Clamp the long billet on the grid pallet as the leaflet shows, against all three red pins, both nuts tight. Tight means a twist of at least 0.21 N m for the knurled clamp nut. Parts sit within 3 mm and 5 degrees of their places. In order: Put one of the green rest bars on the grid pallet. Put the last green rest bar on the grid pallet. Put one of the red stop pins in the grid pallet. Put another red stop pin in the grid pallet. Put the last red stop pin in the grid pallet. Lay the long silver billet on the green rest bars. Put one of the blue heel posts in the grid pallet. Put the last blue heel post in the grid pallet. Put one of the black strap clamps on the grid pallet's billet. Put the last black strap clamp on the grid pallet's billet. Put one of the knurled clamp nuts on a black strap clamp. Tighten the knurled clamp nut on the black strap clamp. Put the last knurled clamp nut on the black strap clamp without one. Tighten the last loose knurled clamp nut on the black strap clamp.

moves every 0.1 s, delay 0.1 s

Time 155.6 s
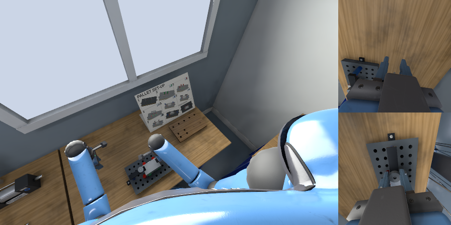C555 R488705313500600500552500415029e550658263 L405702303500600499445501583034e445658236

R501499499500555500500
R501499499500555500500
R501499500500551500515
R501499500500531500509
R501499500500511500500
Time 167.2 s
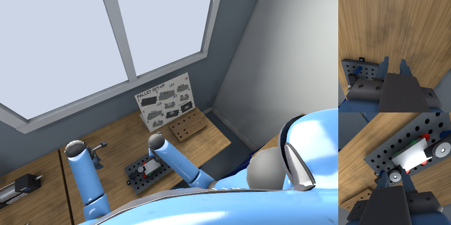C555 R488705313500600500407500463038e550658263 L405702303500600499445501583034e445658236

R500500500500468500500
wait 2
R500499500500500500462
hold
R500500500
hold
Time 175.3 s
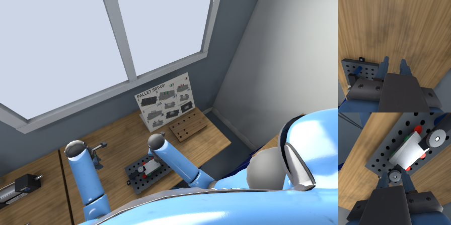C555 R488705313500600500400500503038e550658263 L405702303500600499445501583034e445658236

R500500500500500500462
hold
hold
hold
hold
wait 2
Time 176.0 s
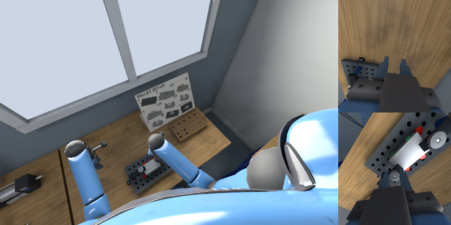C555 R488705313500600500400500502029e550658263 L405702303500600499445501583034e445658236

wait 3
R501500499
hold
hold
R501500499500523500500
R501500500500546500500
R501500500500554500500
R501500500500555500500
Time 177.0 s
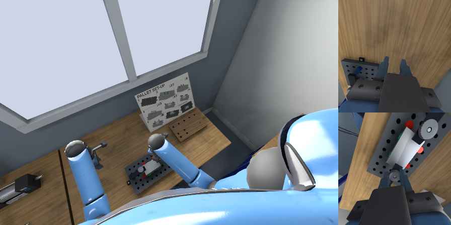C555 R488705313500600500410500545029e550658263 L405702303500600499445501583034e446658236

R501500500500555500500
R501500499500554500500
R501500499500554500500
R502500499500555500500
R502500499500555499500
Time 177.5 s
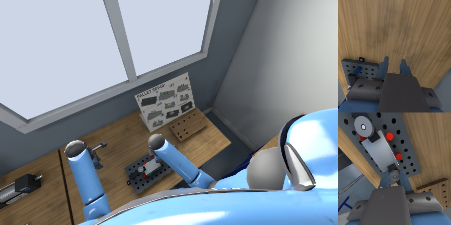C555 R488705313499600500492500600029e550658263 L405702303500600499445501583034e446658236

R502500499500555499500
R502500499500554500500
R502499499500555500500
R502499499500555500500
R500499500500555500500
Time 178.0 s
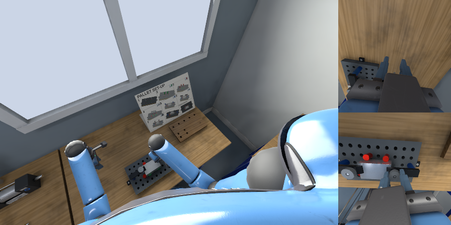C555 R489705313500600500575500566030e550658263 L405702303500600499445501583034e446658236

R500500501500555500500
R501500502500551500500
R501500502500533500500
hold
hold
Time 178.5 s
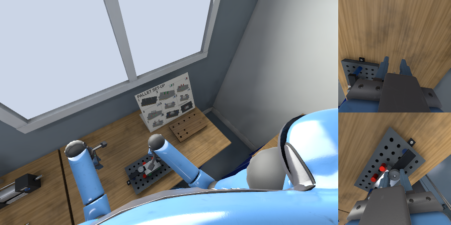C555 R488705313500600500598500483030e550658263 L405702303500600499445501583034e446658236

hold
R502500500500517500500
R502500500500534499500
R502500500500540499500
R502500500500540500500
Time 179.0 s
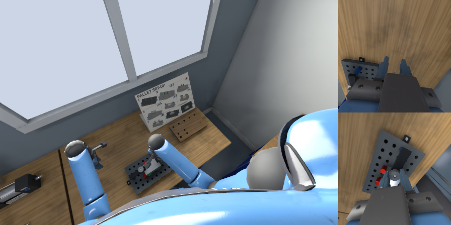C555 R488705313500600500591500458030e550658263 L405702303500600499445501583034e446658236

R502500500500541500500
R502500500500539499500
R501500499500524500500
hold
hold
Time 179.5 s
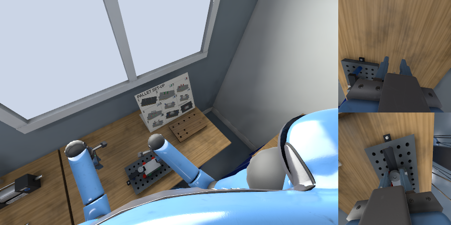C555 R488705313500600500546500411029e550658263 L405702303500600499445501583034e445658236

hold
R501499499500501500515
R501499499500501500510
hold
hold
hold
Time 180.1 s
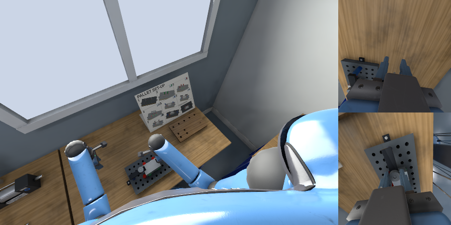C555 R489705313500600500545500411031e550658263 L405702303500600499445501583034e446658236

hold
hold
hold
hold
hold
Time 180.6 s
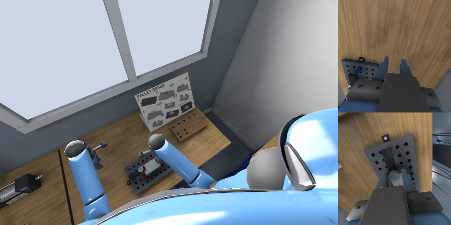C555 R489705313500600500545500411039e550658263 L405702303500600499445501583034e445658236

R499500500
hold
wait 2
R502490501500500500521
R507482502
R517484506
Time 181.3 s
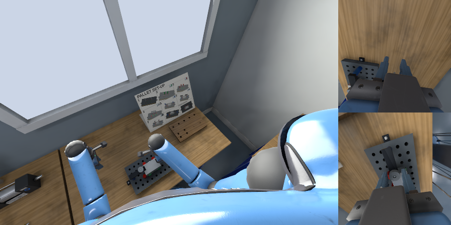C555 R489703313500600500545500411039e550658263 L405702303500600499445501583034e445658236

R527491510
R536494513
R542495515
R543496516
R540496515500499499500
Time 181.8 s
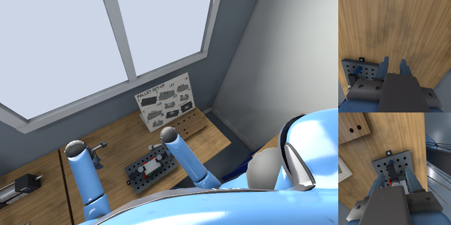C555 R507697320499600500545500411060e554658258 L405702303500600499445501583034e445658236

R531497512
R522498508500500499500
R511498504
R503499501
hold
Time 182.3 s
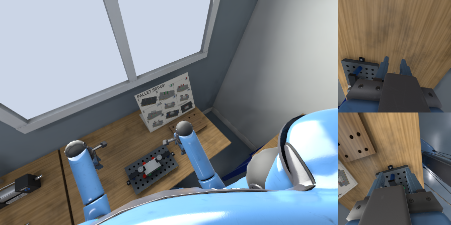C555 R519696325500600500546500411060e554657256 L405702303500600499445501583034e445658236

R500500500
hold
hold
hold
hold
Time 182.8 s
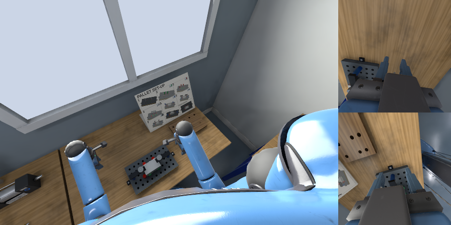C555 R519696325500600500546500411060e554657256 L405702303500600499445501583034e445658236

hold
hold
hold
hold
hold
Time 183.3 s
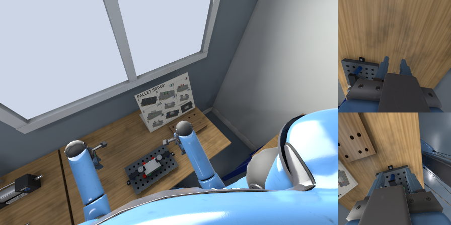C555 R519696325500600500546500411060e554657256 L405702303500600499445501583034e445658236

done
